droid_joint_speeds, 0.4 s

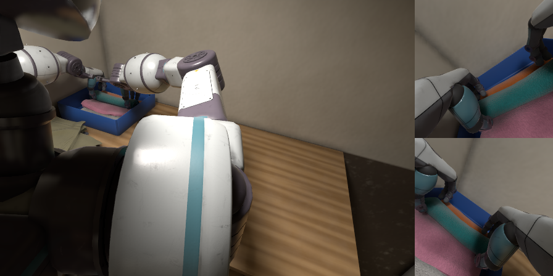R joints 108 4 -113 60 51 -52 89, 955 128 83, 19 6 -98, 98 -13 18, 56, tips 21 19 153, 30 96 155, 5 96 154. L joints 102 34 -99 52 81 -30 11, 1027 315 85, 20 4 -98, -95 24 -18, 56, tips 21 -20 153, 30 -96 155, 6 -97 155. Torso joints 518. Base. Camera -153 -200 683, 81 -5 -58, 0 -100 9

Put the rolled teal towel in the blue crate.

[0.03, 0.00, -0.03, 0.02, 0.04, 0.00, 0.01, 0.53, 0.000, 0.000, 0.000, 0.000, 0.000, 0.000, 0.000, 0.000, 0.000, 0.01, 0.01, 0.00, 0.02, -0.01, -0.02, 0.01, 0.53, 0.000, 0.000, 0.000, 0.000, 0.000, 0.000, 0.000, 0.000, 0.000, 0.002, 0.000, 0.000, 0.000]
